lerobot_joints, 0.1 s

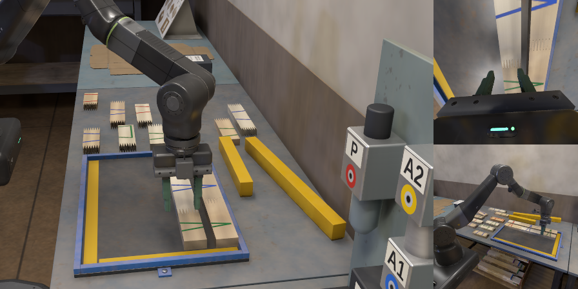R joints 35 61 56 0 64 -125, 559 -426 56, 0 0 -100, 100 1 0, 48. Torso joints 501. Base. Camera 446 -1389 619, 17 90 -41, 98 -17 2
{"j1.pos": 34.7, "j2.pos": 60.6, "j3.pos": 55.7, "j4.pos": 0.0, "j5.pos": 63.7, "j6.pos": -125.0, "grip.pos": 44, "t1.pos": 500.5, "forward.pos": 0.0, "left.pos": 0.0, "turn_left.pos": 0.0}

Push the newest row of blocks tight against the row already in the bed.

{"j1.pos": 31.7, "j2.pos": 54.9, "j3.pos": 67.8, "j4.pos": 0.0, "j5.pos": 57.5, "j6.pos": -122.1, "grip.pos": 44, "t1.pos": 500.5, "forward.pos": 0.0, "left.pos": -0.1, "turn_left.pos": 0.0}
